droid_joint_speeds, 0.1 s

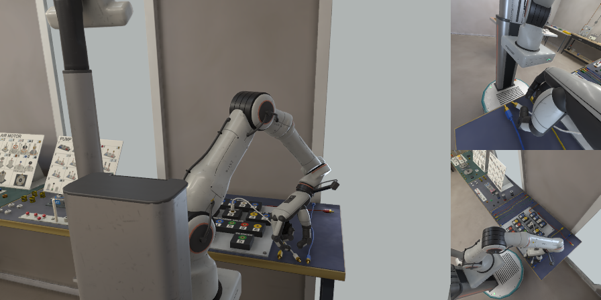R joints 31 35 97 -144 -112 64, 376 -238 876, -29 -16 -94, -61 79 6, 11, tips 24 43 155, 25 90 157, 9 61 105, -14 57 94, -30 55 84. Torso joints 500. Base. Camera -601 -310 1477, 92 28 -26, 29 -96 -2

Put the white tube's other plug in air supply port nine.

[0.05, 0.09, 0.04, -0.17, 0.19, -0.12, 0.92, 0.000, 0.000, 0.000, 0.000, 0.000, 0.000, 0.000, 0.000, 0.000, 0.000, 0.000, 0.000, 0.000, 0.000, 0.000, 0.000, 0.000, 0.000, 0.00]
